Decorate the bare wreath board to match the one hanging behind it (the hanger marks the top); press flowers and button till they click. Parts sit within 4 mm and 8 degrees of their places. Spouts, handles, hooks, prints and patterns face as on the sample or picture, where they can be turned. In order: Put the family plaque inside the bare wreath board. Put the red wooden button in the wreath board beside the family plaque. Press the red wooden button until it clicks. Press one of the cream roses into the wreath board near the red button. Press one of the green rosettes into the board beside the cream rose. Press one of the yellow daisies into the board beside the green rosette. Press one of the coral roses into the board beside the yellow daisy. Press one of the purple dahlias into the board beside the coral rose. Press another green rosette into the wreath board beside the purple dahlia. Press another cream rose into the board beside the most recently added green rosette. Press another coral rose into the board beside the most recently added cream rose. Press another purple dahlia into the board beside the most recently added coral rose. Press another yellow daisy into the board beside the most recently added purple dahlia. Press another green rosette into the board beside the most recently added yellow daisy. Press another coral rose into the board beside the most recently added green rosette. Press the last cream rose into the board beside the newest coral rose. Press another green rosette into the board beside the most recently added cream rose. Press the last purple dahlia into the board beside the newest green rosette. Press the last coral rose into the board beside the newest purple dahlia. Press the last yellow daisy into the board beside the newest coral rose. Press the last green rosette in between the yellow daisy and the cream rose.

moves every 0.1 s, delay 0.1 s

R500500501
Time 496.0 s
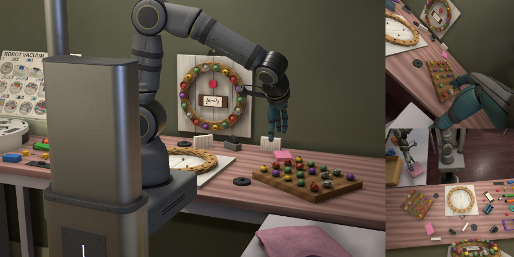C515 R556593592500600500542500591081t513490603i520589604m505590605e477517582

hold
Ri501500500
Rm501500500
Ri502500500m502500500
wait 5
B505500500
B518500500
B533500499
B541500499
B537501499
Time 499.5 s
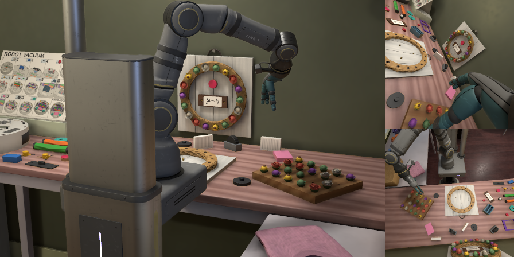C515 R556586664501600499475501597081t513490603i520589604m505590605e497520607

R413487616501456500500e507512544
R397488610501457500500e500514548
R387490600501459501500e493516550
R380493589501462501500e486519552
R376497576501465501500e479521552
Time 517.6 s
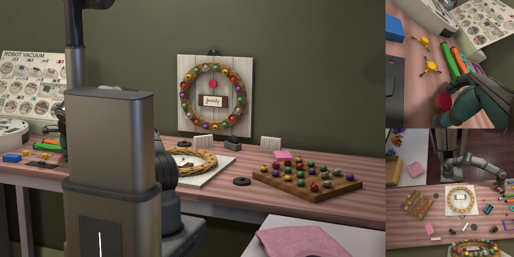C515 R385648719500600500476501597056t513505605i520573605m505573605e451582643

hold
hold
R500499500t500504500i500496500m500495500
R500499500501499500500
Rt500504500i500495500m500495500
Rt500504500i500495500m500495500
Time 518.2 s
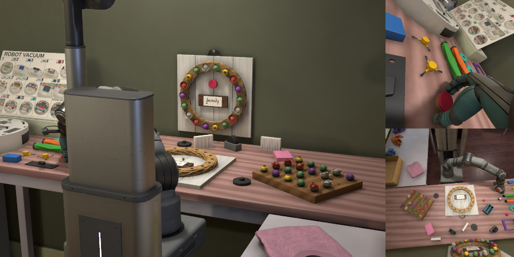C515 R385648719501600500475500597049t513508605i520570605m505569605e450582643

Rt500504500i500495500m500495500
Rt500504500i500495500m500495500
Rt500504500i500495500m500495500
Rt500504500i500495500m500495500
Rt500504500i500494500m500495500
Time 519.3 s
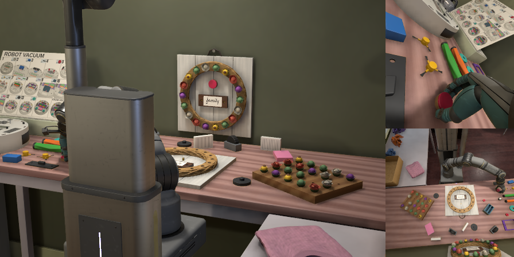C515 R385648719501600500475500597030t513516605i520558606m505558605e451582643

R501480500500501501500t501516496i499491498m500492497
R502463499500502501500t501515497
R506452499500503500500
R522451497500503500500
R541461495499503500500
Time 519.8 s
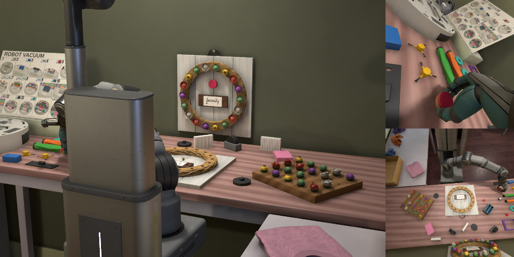C515 R386637719500600500477500597028t513517605i520557606m505557605e453578640

R559476493500503500500
R568488492500503500500
R572496491500503500500
R573499491499504500500
R574500491499504499500
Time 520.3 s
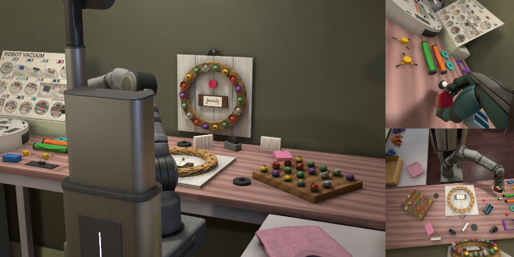C515 R409629716500600501481499598028t513517605i520557606m505557605e467566629

R574499491499504499500
R574499491500503500500
R573499491500503500500
R573500491500503500500
R573500492500504500500
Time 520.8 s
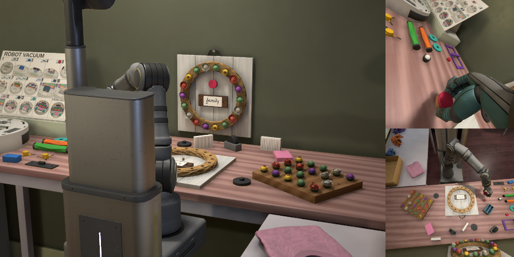C515 R438629712500600501486499599028t513517605i520557606m505557605e475560616

R574499492500504500500
R574499492499504499500
R574499491499503499500
R573500491499503499500
R573501491500503500500
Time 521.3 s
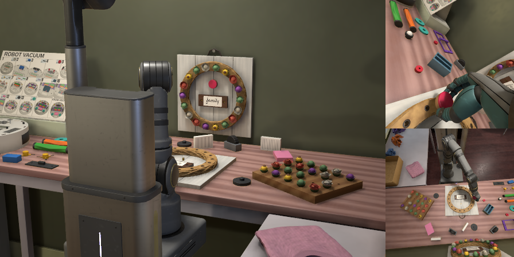C515 R468629709500600500491500600028t513517605i520557606m505557605e477558608

R570504492500503500500
R558515493500503500500
R542526495500503500500
R524528497
R511523499
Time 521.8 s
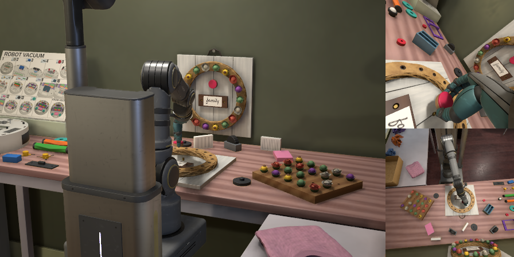C515 R491634706500600500495500600028t513517605i520557606m505557605e480559609

R504513499500501499500
hold
hold
hold
hold
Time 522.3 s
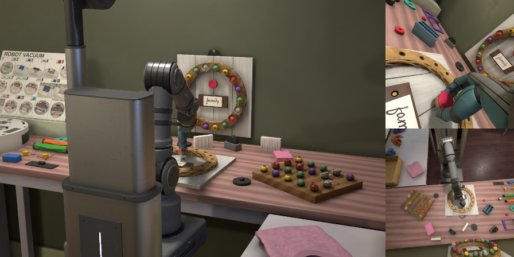C515 R493639706500600500496500600028t513517605i520557606m505557605e480559611

R501504501
R501509501
R501511501
R501510500t502515497m500493498
R501508500
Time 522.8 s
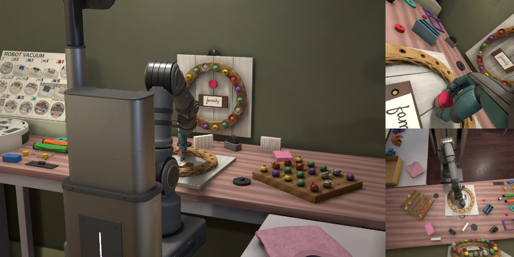C515 R493642706500600500496500600028t513517605i520557606m505557605e481559612

R501506500
R501505500
hold
R500502500
hold
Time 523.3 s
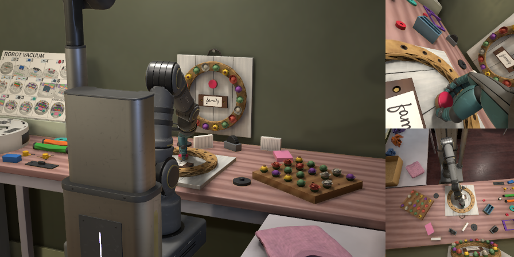C515 R493644706500600500496500600028t513517605i520557606m506557605e482559613

hold
hold
R501501500t502518495i498490497m499492497
R501503500t502524493i498487496m499489496
R501505500
R501506500t502524493
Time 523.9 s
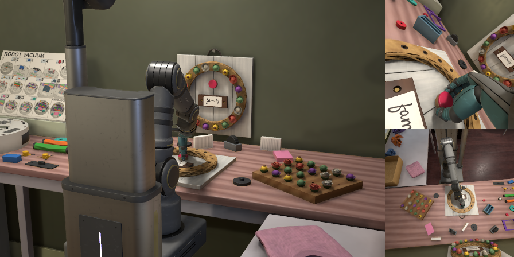C515 R493644706500600500496500600027t514517605i520557605m505557605e482559613

R500505500
R500505500
R500505500
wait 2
R500502500t501512497i499493498m500495498
R500499500t500499500i500499500m500499500
R500498500i500501500m500501500
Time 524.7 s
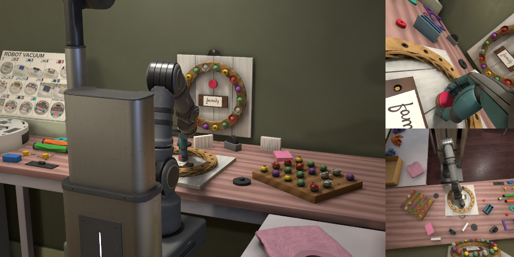C515 R493645706500600500496500600028t513517604i520557605m505557605e482559613

Rt500499500i500502500m500502500
R501495500t500499500i500503500m500502500
R501491500t500498500i500503500m500503500
R501488499t500494500i500507500m500508500
R500488499t500496500
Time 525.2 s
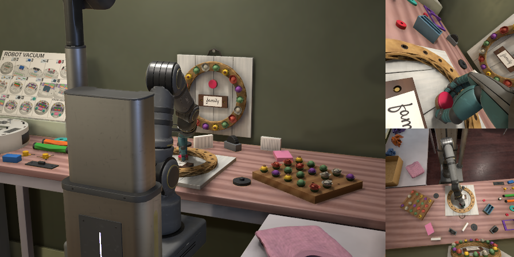C515 R493643706500600500496500600035t513514605i520561605m505560605e481559612

R500491499t500499500
hold
hold
hold
R501500500m501500500
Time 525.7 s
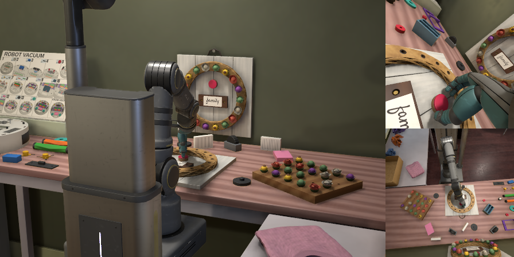C515 R493641706500600500496500600043t513511605i520566605m506567605e481559611

hold
Rt499507500i500494500m500495500
Rt499512500i500489500m500489500
R501501500t500512500i500487500m500488500
Rt500510500i499494500m500490500
Rt500504500i499495500m500495500
Rt500503500m500497500
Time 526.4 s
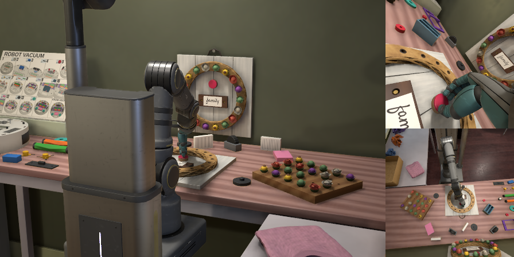C515 R493641706500600500496500600016t513525605i520554606m505553605e481559611

R500501500t500503499i500495499m500498499
Rt500502500i500499500m500499500
hold
R501501500
R501502500
R501504500
R501506500
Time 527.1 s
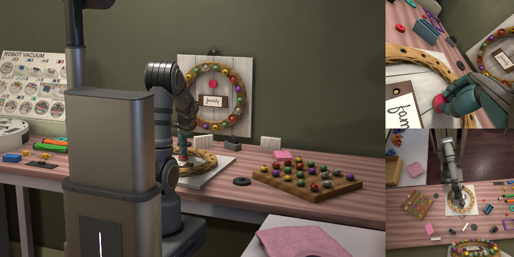C515 R493641706500600500496500600012t513527605i520551606m505552605e481559611

R501508500t500499500
R501509500
Ri501500500
hold
Rt499499500
hold
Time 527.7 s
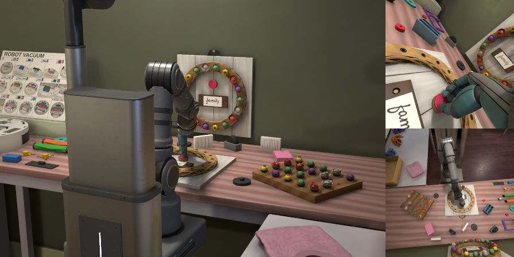C515 R493642706500600501496499600012t514527604i520551605m505551605e481559612

hold
R500504499t498493500i500507499m500507500
R500498499t498486500i501514499m500514500
R500490500t498478500i501522499m500522500
R502480499500501500500t499476499i499517500m499522499
R511468495500502500500t501491500i499507501m500509500
R522462490500503500500t501500500i499500501m500499500
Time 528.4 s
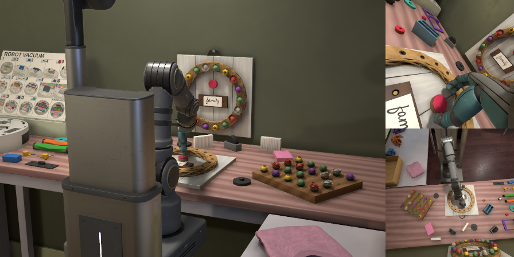C515 R493637705500600500497500600057t512505604i520572605m505575605e480559609

R538470481500504501500
R550482475500504501500
R559493470500505500500
R563498468500505500500m500499500
R564499468500505500500
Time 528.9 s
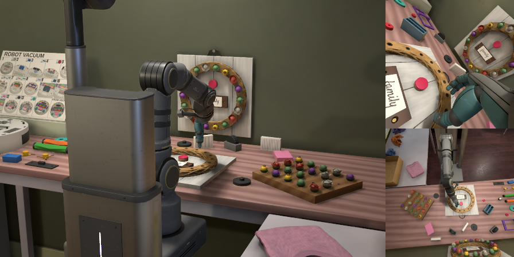C515 R512629696500600500503500600050t513508604i520571605m505571605e479558604

R564500468500505500500
R564500468500504500500
R563500468500504500500
R563500467500504500500
R563500467500505499500
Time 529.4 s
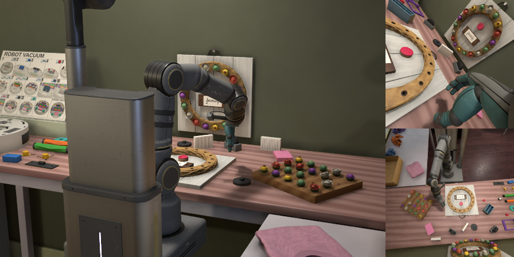C515 R537629683499600501509499600050t513508604i520571605m505570605e484558605

R564501467499505499500
R564501468499505500500
R564500468499505500500
R564500468500505500500
R563500467500504499500
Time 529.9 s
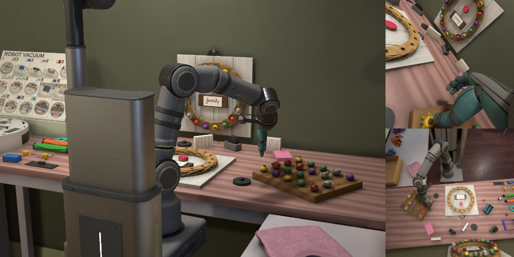C515 R563629669499600500516500599050t513508604i520571605m505570605e494561610

R563500467500504499500
R563501468500504500500
R563500468500505500500
R563501468500505500500
R562502468500505499500
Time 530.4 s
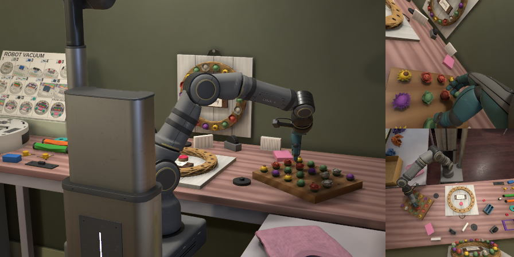C515 R588629656499600500521500598050t513508604i520571605m505570605e511569613

R554510472500505499500
R543517478500505499500
R527520486
R514518493
hold
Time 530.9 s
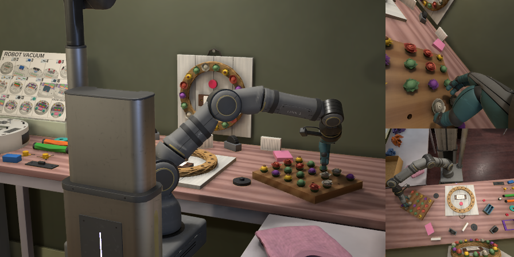C515 R604635648500600500527500596050t513508604i520571605m505570605e523579613

R502506500
hold
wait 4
R499499500
hold
hold
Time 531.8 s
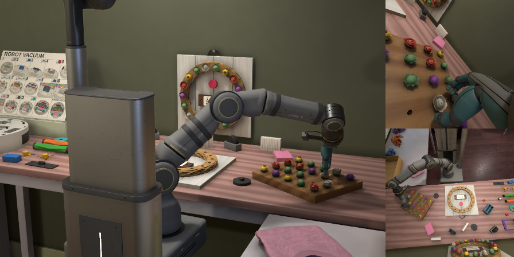C515 R605636648500600500527500596050t513508604i520571605m505570605e523580613

R499500501
hold
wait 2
R500508501t500503500i500497500m500497500
R500515502t500506500i500495500m500495500
R500517502i500495500m500495500
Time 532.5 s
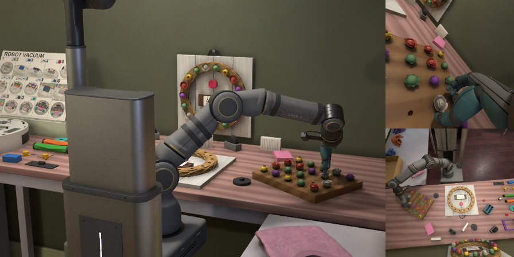C515 R604638648500600500527500596045t513511604i520568605m505568605e524580613

R501512501t500505500i500495500m500495500
R500507500t500504500i500495500m500495500
R500503500t500504500i500495500m500495500
Ri500495500m500495500
R500498501t500504500i500495500m500495500
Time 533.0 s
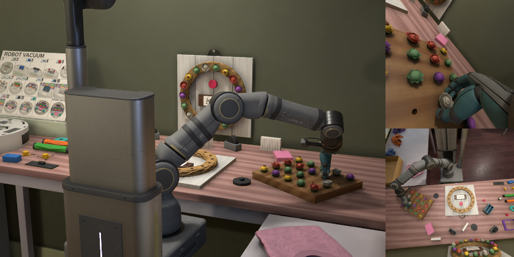C515 R605641648500600500527500596031t513517604i520560605m505560605e524580613

R500491501i500495500m500495500
R500480501t500499500i500494500m500501500
R497465503t500505499i500498499m500498499
R491454506500499500500t501512497i499496498m500495498
R476459516t501516497i499495498m500494498
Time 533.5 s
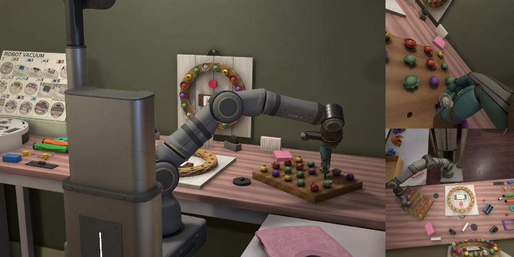C515 R604633649500600500527500596027t513518604i520557605m505558605e522578613

R461472527t501511498i499496499m500496499
R449486535500498501500t501510498i499494499m500495498
R443494539t501511498i499493499m500494498
R442498539t501513497i499493498m500493498
R441499540500498500500t501514497i499493498
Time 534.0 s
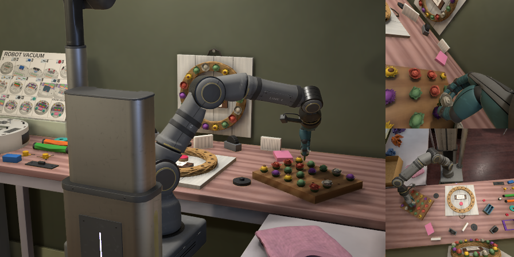C515 R585625662500600500525500597023t513521604i520556605m505556604e507567614

R441500540t501515496i499492498m500492498
R441500540
R442500540500499500500
R442500540500498501500
R442499539
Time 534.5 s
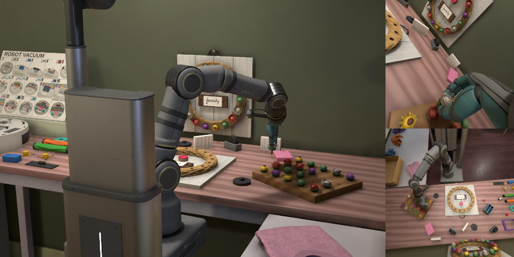C515 R562626678500600500523500597021t513521604i519555605m506555605e494561612

R442499540500498500500
R442499540
R442500540500498500500
R442500540
R442500540
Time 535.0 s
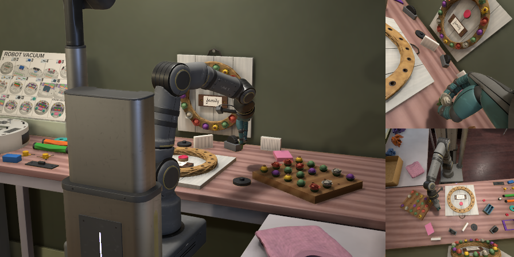C515 R539625694500600500521500598021t513522604i519555605m506555605e486559610

R442500540500498501500
R442499539
R442499539
R442499540501499500500
R442500540501499500500
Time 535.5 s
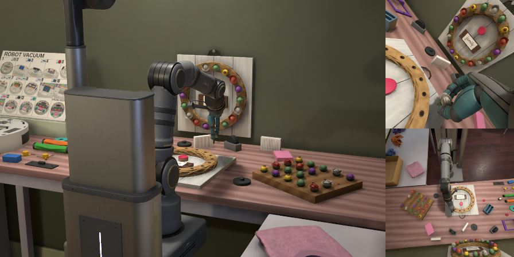C515 R515625710500600500519500598021t513522604i519555605m506555605e483560614

R443501539501498500500
R450508534
R460516528
R475519518500499500500
R487517509
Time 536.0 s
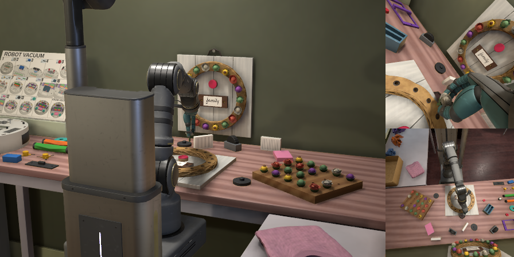C515 R496629723500600500518500598021t513522604i519555605m506555605e481562622

R495511503
hold
hold
hold
hold
hold
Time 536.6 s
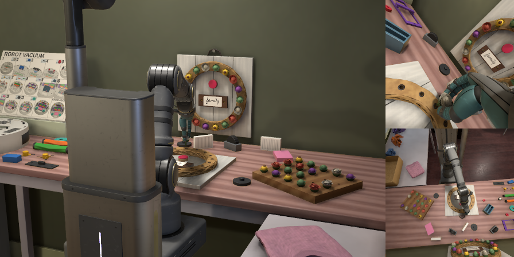C515 R495632724500600500517500599025t513519604i520556605m506556605e481562623

hold
R502500500
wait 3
R501503500t502521495i499491498m499490496
R502508500t502524493i499489497m499489495
R502514501
